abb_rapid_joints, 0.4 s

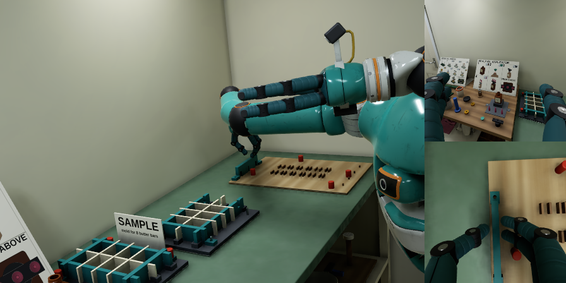R joints 91 63 112 66 86 75 -58, 164 -826 874, -28 -24 -93, -66 75 0, 16, tips 0 -17 145, 12 16 147, -12 16 147. L joints 73 76 2 134 -119 63 -50, 512 169 1260, 86 -50 -7, -51 -86 -8, 126, tips 0 75 145, 12 -74 147, -12 -74 147. Torso joints 403. Base. Camera 789 851 1394, -27 -93 -25, -94 31 -11
T_ROB_R: MoveAbsJ [90.8,62.7,111.9,65.8,85.9,75.1,-58.4], vmax, fine, tool0;
T_ROB_R: g_MoveTo 16.1;
T_ROB_R: Set_thumb [0.0,-17.1,145.0];
T_ROB_R: Set_index [11.5,16.0,146.6];
T_ROB_R: Set_middle [-11.5,16.1,146.7];
T_ROB_L: MoveAbsJ [72.9,75.8,2.0,133.5,-118.7,63.5,-50.4], vmax, fine, tool0;
T_ROB_L: g_MoveTo 126.1;
T_ROB_L: Set_thumb [0.0,75.1,145.4];
T_ROB_L: Set_index [11.5,-74.1,146.5];
T_ROB_L: Set_middle [-11.5,-74.1,146.5];
Set_torso [403.0];
Set_base [0.0,0.0,0.0];

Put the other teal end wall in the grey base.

T_ROB_R: MoveAbsJ [90.2,62.3,112.9,66.0,86.3,74.3,-58.5], vmax, fine, tool0;
T_ROB_R: g_MoveTo 15.9;
T_ROB_R: Set_thumb [0.0,-17.2,145.0];
T_ROB_R: Set_index [11.5,16.1,146.5];
T_ROB_R: Set_middle [-11.5,16.2,146.6];
T_ROB_L: MoveAbsJ [72.9,75.8,1.9,133.5,-118.8,63.5,-50.4], vmax, fine, tool0;
